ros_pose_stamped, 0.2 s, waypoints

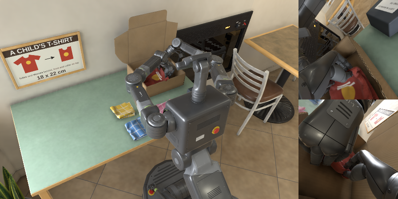R 646 -180 64, 12 9 -99, 11 99 10, 2, tips 15 34 125, 25 50 126, 3 52 127, -13 48 122, -28 49 110. L 534 -180 65, 12 9 -99, -3 100 9, 2, tips 15 -34 125, 23 -51 126, 3 -51 126, -13 -48 122, -27 -49 109. Base. Camera -522 639 1157, 59 -38 -71, -50 -87 4
right_pose: {position: {x: 0.6461, y: -0.1805, z: 0.0637}, orientation: {x: 0.056, y: 0.996, z: 0.049, w: 0.056}}
right_gripper: {position: 0.0020}
right_thumb: {thumb_x: 0.0149, thumb_y: 0.0342, thumb_z: 0.1253}
right_index: {index_x: 0.0248, index_y: 0.0501, index_z: 0.1257}
right_middle: {middle_x: 0.0030, middle_y: 0.0524, middle_z: 0.1266}
right_ring: {ring_x: -0.0128, ring_y: 0.0475, ring_z: 0.1217}
right_little: {little_x: -0.0280, little_y: 0.0490, little_z: 0.1097}
left_pose: {position: {x: 0.5338, y: -0.1798, z: 0.0645}, orientation: {x: -0.015, y: 0.997, z: 0.047, w: 0.059}}
left_gripper: {position: 0.0018}
left_thumb: {thumb_x: 0.0146, thumb_y: -0.0345, thumb_z: 0.1247}
left_index: {index_x: 0.0229, index_y: -0.0512, index_z: 0.1259}
left_middle: {middle_x: 0.0032, middle_y: -0.0514, middle_z: 0.1262}
left_ring: {ring_x: -0.0131, ring_y: -0.0478, ring_z: 0.1215}
left_little: {little_x: -0.0272, little_y: -0.0488, little_z: 0.1094}
base: {forward: 0.0000, left: 0.0000, turn_left: 0.000}

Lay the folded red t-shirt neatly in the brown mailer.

right_pose: {position: {x: 0.6464, y: -0.1851, z: 0.0602}, orientation: {x: 0.055, y: 0.996, z: 0.042, w: 0.058}}
right_gripper: {position: 0.0000}
right_thumb: {thumb_x: 0.0170, thumb_y: 0.0583, thumb_z: 0.1163}
right_index: {index_x: 0.0198, index_y: 0.0373, index_z: 0.1209}
right_middle: {middle_x: 0.0047, middle_y: 0.0440, middle_z: 0.1229}
right_ring: {ring_x: -0.0127, ring_y: 0.0480, ring_z: 0.1220}
right_little: {little_x: -0.0279, little_y: 0.0489, little_z: 0.1097}
left_pose: {position: {x: 0.5337, y: -0.1835, z: 0.0602}, orientation: {x: -0.015, y: 0.997, z: 0.050, w: 0.058}}
left_gripper: {position: 0.0000}
left_thumb: {thumb_x: 0.0176, thumb_y: -0.0559, thumb_z: 0.1168}
left_index: {index_x: 0.0203, index_y: -0.0389, index_z: 0.1206}
left_middle: {middle_x: 0.0042, middle_y: -0.0438, middle_z: 0.1224}
left_ring: {ring_x: -0.0128, ring_y: -0.0478, ring_z: 0.1221}
left_little: {little_x: -0.0271, little_y: -0.0487, little_z: 0.1094}
base: {forward: 0.0002, left: -0.0007, turn_left: 0.000}
